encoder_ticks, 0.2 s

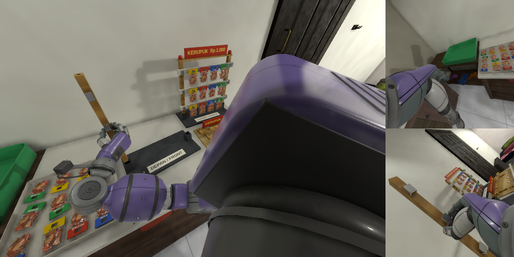R joints 45 12 -29 109 -76 -94 149, 543 -272 985, 91 -42 0, -41 -90 11, 15, tips 15 32 124, 22 62 125, 5 61 125, -12 58 122. L joints 23 85 55 130 95 -100 37, 356 343 1140, 0 0 -100, -100 0 0, 96, tips 15 12 123, 21 -106 124, 4 -106 125, -13 -107 122. Torso joints 387. Base. Head -66 40. Camera 135 -78 1276, 31 -70 -64, -91 -41 0
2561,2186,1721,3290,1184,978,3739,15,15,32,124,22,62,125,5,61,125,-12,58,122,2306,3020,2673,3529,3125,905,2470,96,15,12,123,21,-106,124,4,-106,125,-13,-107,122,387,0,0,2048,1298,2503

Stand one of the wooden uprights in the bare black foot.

2552,2194,1722,3304,1195,989,3739,0,15,58,113,20,46,119,4,55,122,-12,53,120,2306,3020,2673,3530,3125,905,2470,96,15,12,123,21,-106,124,4,-106,125,-13,-107,122,387,0,0,2048,1299,2503
